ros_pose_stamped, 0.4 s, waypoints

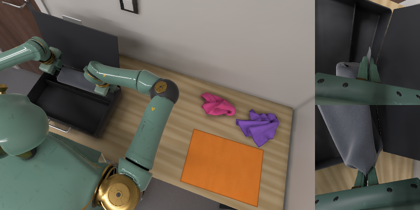R 452 28 965, 22 0 -98, 98 0 22, 5. L 465 301 964, 22 -1 -98, 98 -1 22, 3. Base. Camera 76 -328 1838, 39 13 -91, 36 -93 2
right_pose: {position: {x: 0.4518, y: 0.0275, z: 0.9652}, orientation: {x: 0.702, y: 0.704, z: 0.077, w: 0.078}}
right_gripper: {position: 0.0048}
left_pose: {position: {x: 0.4651, y: 0.3007, z: 0.9644}, orientation: {x: 0.706, y: 0.700, z: 0.076, w: 0.080}}
left_gripper: {position: 0.0029}
base: {forward: 0.0000, left: 0.0000, turn_left: 0.000}

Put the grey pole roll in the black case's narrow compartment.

right_pose: {position: {x: 0.4696, y: 0.0915, z: 0.9490}, orientation: {x: 0.692, y: 0.695, z: 0.138, w: 0.135}}
right_gripper: {position: 0.0000}
left_pose: {position: {x: 0.4821, y: 0.3646, z: 0.9479}, orientation: {x: 0.695, y: 0.692, z: 0.135, w: 0.138}}
left_gripper: {position: 0.0000}
base: {forward: 0.0000, left: 0.0001, turn_left: 0.000}
